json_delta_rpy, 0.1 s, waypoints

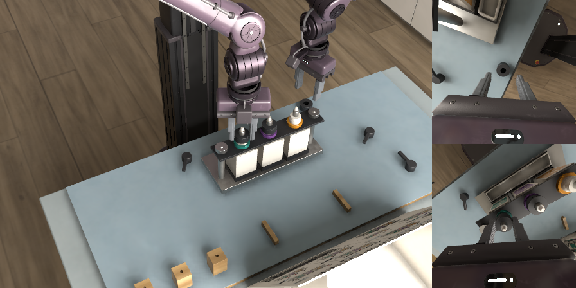R 429 -108 1001, -1 0 -100, 44 90 0, 34. L 309 154 926, 0 0 -100, -96 -27 0, 51. Base. Camera 1178 -545 1933, -60 30 -74, 45 89 -1

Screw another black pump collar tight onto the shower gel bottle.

{"right": {"position": {"x": 0.0, "y": 0.0, "z": -2.0}, "rotation": {"roll": 0.0, "pitch": 0.1, "yaw": -26.4}, "grip": 0.21}, "left": {"position": {"x": 0.3, "y": -0.6, "z": 0.1}, "rotation": {"roll": -0.2, "pitch": 0.0, "yaw": -0.4}}, "base": {"forward": 0.2, "left": 0.0, "turn_left": 0.0}}
